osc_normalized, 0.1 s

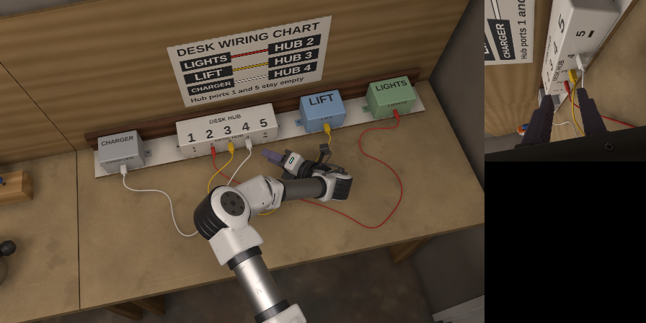R 811 -135 116, 80 49 -35, -16 -39 -91, 31. Base. Camera 299 71 1180, 44 -11 -89, -35 -93 -6

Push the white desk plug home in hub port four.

[-0.105, 0.011, 0.037, -0.109, 0.012, 0.001, 0.44, 0.000, 0.000, 0.000]
